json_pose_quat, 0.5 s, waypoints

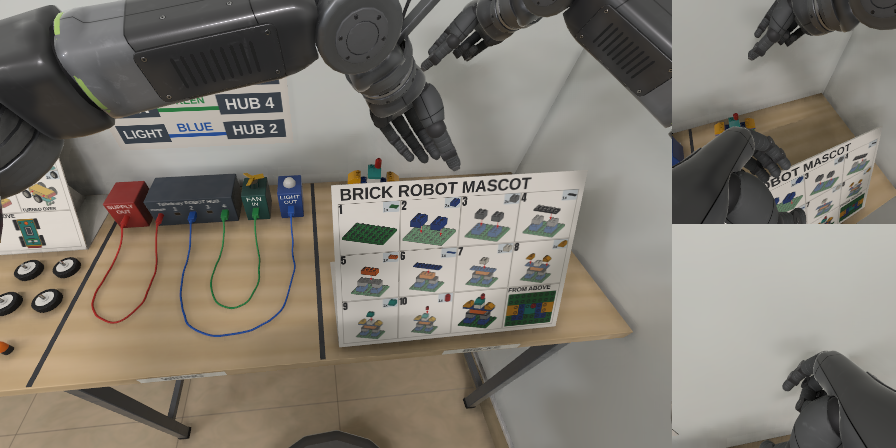R 653 -279 371, 32 56 -76, 87 -50 0, 40, tips 15 9 124, 15 84 125, 6 44 74, -10 40 66, -22 39 60. L 411 -214 338, -36 -55 -75, -93 21 29, 44, tips 15 -17 124, 21 -76 125, 4 -76 125, -12 -77 122, -28 -78 110. Base. Head -9 45. Camera 97 -15 572, 66 -11 -74, -16 -99 1
{"right": {"position": [0.653, -0.279, 0.371], "rotation": [0.171, -0.813, -0.470, -0.297], "gripper": 0.040, "thumb": [0.015, 0.009, 0.124], "index": [0.015, 0.084, 0.125], "middle": [0.006, 0.044, 0.074], "ring": [-0.010, 0.040, 0.066], "little": [-0.022, 0.039, 0.060]}, "left": {"position": [0.411, -0.214, 0.338], "rotation": [0.339, 0.622, -0.699, 0.095], "gripper": 0.044, "thumb": [0.015, -0.017, 0.124], "index": [0.021, -0.076, 0.125], "middle": [0.004, -0.076, 0.125], "ring": [-0.012, -0.077, 0.122], "little": [-0.028, -0.078, 0.110]}, "base": [0.000, 0.000, 0.000], "head": [-0.158, 0.784]}

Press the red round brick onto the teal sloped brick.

{"done": true}
